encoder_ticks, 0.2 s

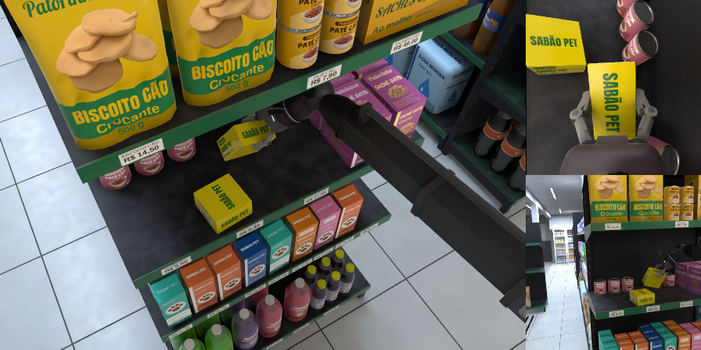R joints -53 193 193 42 -64 81, 534 828 1173, -21 71 -67, 68 60 42, 54. Torso joints 803. Camera -189 616 2064, 56 14 -81, 26 -97 1
1449,193,193,2528,1320,2972,54,803

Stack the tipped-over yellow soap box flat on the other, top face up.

1438,177,177,2562,1406,2905,51,803
